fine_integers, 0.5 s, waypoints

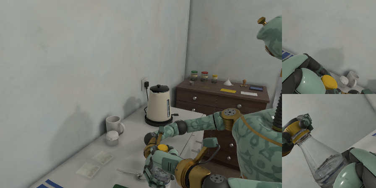R 464 14 136, -41 91 -8, 91 42 -2, 27, tips 7 18 102, 17 58 104, 2 57 106. L 470 -17 229, -30 -91 -28, -95 32 -1, 8, tips 13 -24 103, 13 -52 104, 6 -39 51. Camera 634 384 552, -23 -91 -34, -97 25 -1
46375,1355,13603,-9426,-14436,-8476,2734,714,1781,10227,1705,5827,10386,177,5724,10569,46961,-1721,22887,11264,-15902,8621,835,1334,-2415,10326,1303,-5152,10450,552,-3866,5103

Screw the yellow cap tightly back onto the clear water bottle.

46368,1362,13672,-9451,-14472,-8446,1264,1822,6231,8017,1657,2492,8955,361,3895,9749,46971,-1199,22956,11579,-16046,8434,897,1330,-2293,10333,1304,-5309,10460,551,-3866,5203
